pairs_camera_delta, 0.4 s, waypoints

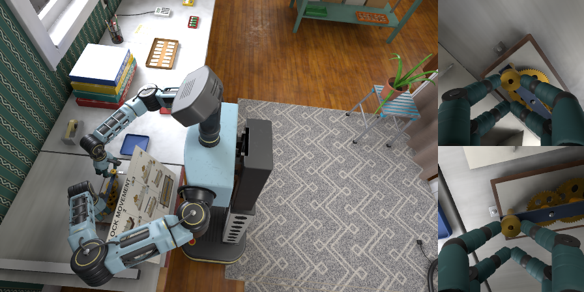R -514 113 1152, -7 53 84, -26 81 -53, 19, tips 18 -18 130, 19 18 131, -19 6 127, -19 -7 127. L -499 278 1050, -7 53 85, -72 -62 32, 19, tips 19 17 131, 19 -18 131, -19 -7 127, -19 5 127. Base. Camera 1166, 7 -53 -85

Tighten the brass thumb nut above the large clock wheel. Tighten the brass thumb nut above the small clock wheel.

R: position x=+2 y=+13 z=-7 rotation rx=+3.3 ry=-26.2 rz=-41.8 grip=+7 thumb thumb_x=+0 thumb_y=-3 thumb_z=+0 index index_x=+0 index_y=+3 index_z=+0 middle middle_x=+0 middle_y=+3 middle_z=+0 ring ring_x=+0 ring_y=-3 ring_z=+0 | L: position x=-14 y=-5 z=+2 rotation rx=+3.7 ry=-26.0 rz=-42.0 grip=+9 thumb thumb_x=+0 thumb_y=+5 thumb_z=+0 index index_x=+0 index_y=-5 index_z=+0 middle middle_x=+0 middle_y=-5 middle_z=+0 ring ring_x=+0 ring_y=+5 ring_z=+0 | base forward=+0 left=+0 turn_left=+0.0
